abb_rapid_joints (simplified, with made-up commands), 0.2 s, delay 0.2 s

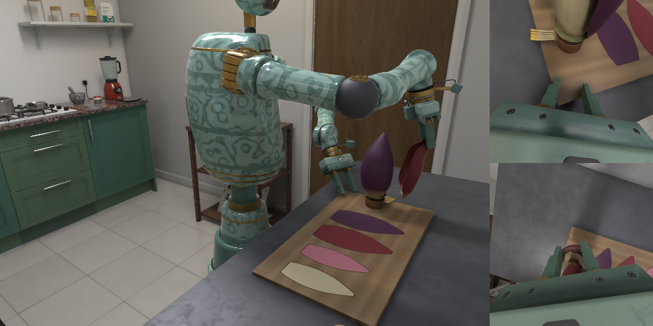R joints 82 34 -75 92 -147 109 19, 555 -175 229, 27 0 -96, 1 -100 0, 34. L joints 62 20 -105 107 35 -55 68, 365 -70 27, 34 -55 -76, -85 -53 0, 40. Torso joints 415. Base. Camera 177 -1156 512, -14 93 -34, 99 13 -4
T_ROB_R: MoveAbsJ [82.5,34.5,-74.7,91.9,-147.0,109.2,18.9], v10, fine, tool0;
T_ROB_R: g_MoveTo 33.8;
T_ROB_L: MoveAbsJ [61.8,19.9,-104.8,106.8,34.8,-55.1,68.1], v10, fine, tool0;
T_ROB_L: g_MoveTo 39.9;
Set_torso [415.2];
Set_base [0.0,0.0,0.0];

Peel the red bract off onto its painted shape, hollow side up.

T_ROB_R: MoveAbsJ [83.2,45.4,-76.7,100.5,-146.2,112.2,33.1], v300, fine, tool0;
T_ROB_R: g_MoveTo 30.6;
T_ROB_L: MoveAbsJ [61.7,19.6,-105.1,105.8,35.1,-54.4,67.8], v20, fine, tool0;
Set_torso [416.0];
